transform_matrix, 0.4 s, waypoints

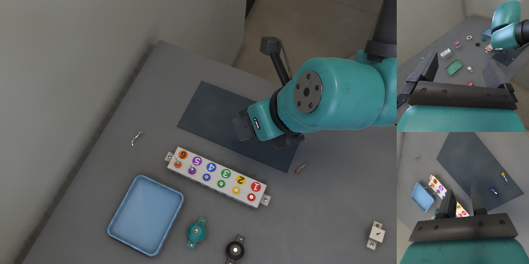R 781 5 79, 26 -40 -88, -95 7 -31, 32. L 559 247 293, 97 -7 -24, -17 -89 -42, 94. Camera 968 188 656, -17 -35 -92, -83 55 -6
right matrix: -0.188 -0.947 0.260 0.781 -0.913 0.070 -0.403 0.005 0.363 -0.313 -0.877 0.079; gripper: 0.032
left matrix: 0.189 -0.170 0.967 0.559 -0.451 -0.890 -0.068 0.247 0.872 -0.423 -0.245 0.293; gripper: 0.094

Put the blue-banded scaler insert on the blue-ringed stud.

right matrix: 0.299 -0.890 0.343 0.746 -0.749 -0.442 -0.494 0.010 0.591 -0.109 -0.799 0.067
left matrix: 0.189 -0.170 0.967 0.559 -0.451 -0.890 -0.068 0.246 0.872 -0.423 -0.245 0.293
